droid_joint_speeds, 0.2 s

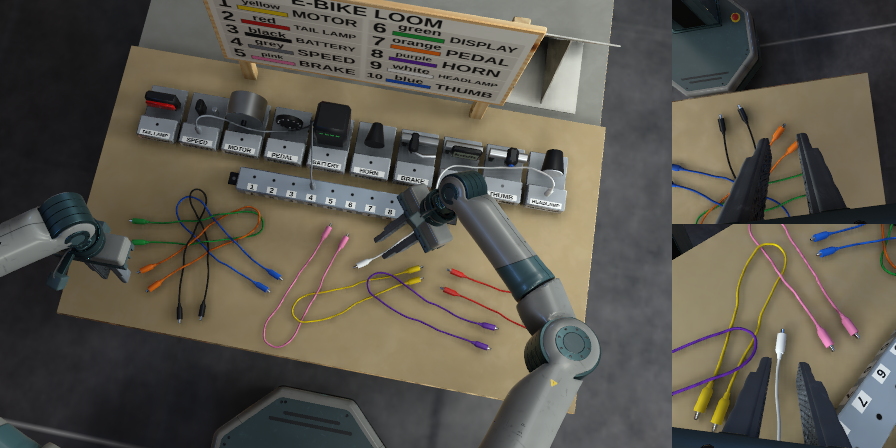R joints 72 29 -87 69 112 -78 88, 627 -105 883, -34 46 -82, 81 59 -1, 28. L joints 116 68 -123 120 102 -84 47, 447 399 1031, -18 -1 -98, 0 100 -1, 29. Torso joints 776. Base. Camera 340 -67 2308, 22 5 -98, 19 -98 -1

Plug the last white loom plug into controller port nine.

[-0.23, -0.22, 0.25, -0.87, 0.51, -0.57, -0.71, 0.78, 0.00, 0.00, 0.00, 0.00, 0.00, 0.00, 0.00, 0.78, 0.000, 0.000, 0.000, 0.00]
